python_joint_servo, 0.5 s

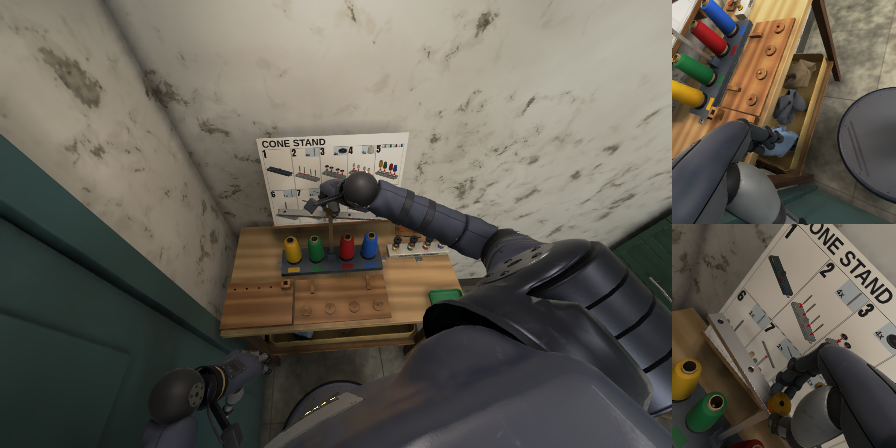R joints 16 47 -27 117 20 -73 48, 524 -282 277, 10 0 -100, 99 -14 10, 18, tips 13 28 124, 25 61 125, 6 63 126, -10 43 56, -22 42 51. L joints -15 14 -25 123 20 -88 -38, 268 97 141, -13 25 -96, -34 90 28, 96, tips 15 12 123, 21 -106 124, 4 -106 125, -13 -107 122, -28 -104 102. Torso joints 900. Base. Head -33 52. Camera 115 -41 824, 52 -33 -79, -54 -84 0
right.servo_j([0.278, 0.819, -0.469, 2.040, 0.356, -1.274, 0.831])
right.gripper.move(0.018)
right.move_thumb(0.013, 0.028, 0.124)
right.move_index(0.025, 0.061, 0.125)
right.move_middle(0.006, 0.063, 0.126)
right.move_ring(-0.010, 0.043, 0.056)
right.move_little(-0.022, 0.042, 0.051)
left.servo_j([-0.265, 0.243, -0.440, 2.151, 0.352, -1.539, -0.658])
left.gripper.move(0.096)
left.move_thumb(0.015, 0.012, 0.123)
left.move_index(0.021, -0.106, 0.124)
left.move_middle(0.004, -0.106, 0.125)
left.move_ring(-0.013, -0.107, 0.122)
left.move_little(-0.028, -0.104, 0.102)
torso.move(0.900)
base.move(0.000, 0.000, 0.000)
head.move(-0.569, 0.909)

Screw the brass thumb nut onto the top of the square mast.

right.servo_j([0.281, 0.745, -0.466, 2.057, 0.230, -1.419, 0.973])
right.gripper.move(0.004)
right.move_thumb(0.020, 0.055, 0.114)
right.move_index(0.021, 0.046, 0.119)
right.move_middle(0.005, 0.047, 0.118)
right.move_ring(-0.010, 0.044, 0.056)
right.move_little(-0.021, 0.041, 0.051)
left.servo_j([-0.268, 0.245, -0.439, 2.154, 0.352, -1.537, -0.659])
head.move(-0.566, 0.910)
